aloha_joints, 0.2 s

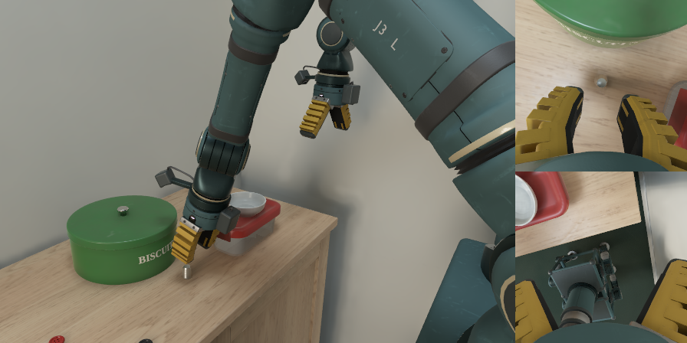R joints -3 15 -13 115 -19 48 10, 474 -283 1027, 3 4 -100, -13 -99 -4, 87. L joints -32 52 -18 107 -43 18 64, 568 22 870, 31 3 -95, 9 -100 0, 36. Torso joints 97. Camera 130 497 1248, 51 -79 -35, -83 -56 3
[-0.551, 0.906, -0.317, 1.864, -0.754, 0.306, 1.117, 0.41, -0.057, 0.260, -0.232, 1.999, -0.328, 0.833, 0.178, 1.00, 0.097]

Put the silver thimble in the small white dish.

[-0.550, 0.922, -0.323, 1.857, -0.755, 0.294, 1.119, 0.39, -0.042, 0.249, -0.230, 1.991, -0.366, 0.878, 0.078, 1.00, 0.097]
